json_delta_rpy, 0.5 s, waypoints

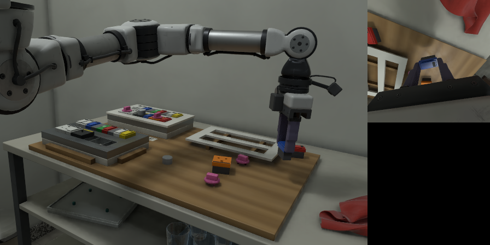R 746 -269 109, 0 0 -100, -73 -68 0, 44. Base. Camera 70 -532 339, 73 62 -27, 66 -75 5

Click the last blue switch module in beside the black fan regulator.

{"arm": {"position": {"x": -64.8, "y": 130.7, "z": 5.2}, "rotation": {"roll": 0.1, "pitch": 0.2, "yaw": 42.5}, "grip": 0.31}, "base": {"forward": 0.2, "left": 0.0, "turn_left": 0.0}}
